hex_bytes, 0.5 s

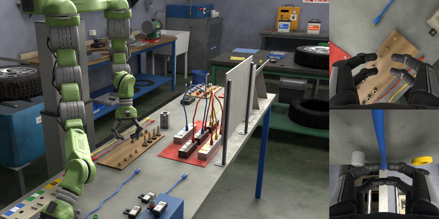R -349 700 770, -35 62 -70, 90 1 -45, 9, tips 19 -13 130, 18 13 130, -18 6 129, -18 -5 128. L -158 626 1364, 4 97 -24, -98 0 -18, 27, tips 18 22 131, 18 -22 130, -18 -21 130, -18 22 131. Base. Camera 720, 0 34 94, 100 -1 0

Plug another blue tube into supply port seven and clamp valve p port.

5EE8DF33B77279C7A3FFF8037E481A80080A81280081281C8007E98158617A081B8138B27C7C87800800800800800800800800800800800800800800800
